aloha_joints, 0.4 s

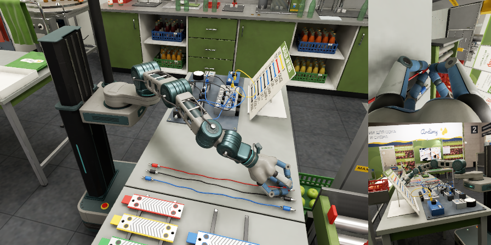R joints 8 40 75 40 -37 16 27, 821 -399 881, 82 -5 -57, 36 -73 58, 10, tips 0 -19 155, 11 0 152, 0 10 151, -19 0 155. Torso joints 568. Base. Camera 572 -1043 1584, -14 80 -59, 99 17 -1
[0.139, 0.705, 1.309, 0.693, -0.644, 0.278, 0.475, 0.06, 0.000, -0.019, 0.155, 0.011, 0.000, 0.152, 0.000, 0.010, 0.151, -0.019, 0.000, 0.155, 0.568, 0.000, 0.000, 0.000]

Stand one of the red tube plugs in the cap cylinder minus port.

[0.138, 0.707, 1.296, 0.696, -0.646, 0.284, 0.481, 0.07, 0.000, -0.017, 0.155, 0.015, 0.000, 0.155, 0.000, 0.014, 0.155, -0.014, 0.000, 0.153, 0.568, 0.000, 0.000, 0.000]
